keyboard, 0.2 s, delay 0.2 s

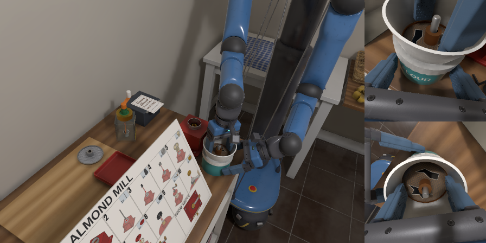R 170 690 657, -1 100 0, -93 -1 -37, 69. L 202 744 653, -86 50 8, 10 0 100, 94. Base. Camera 1628, 4 66 75, 100 -6 0

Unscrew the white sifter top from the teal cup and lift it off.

R> a1 r4 w1 q21 z13 L> d2
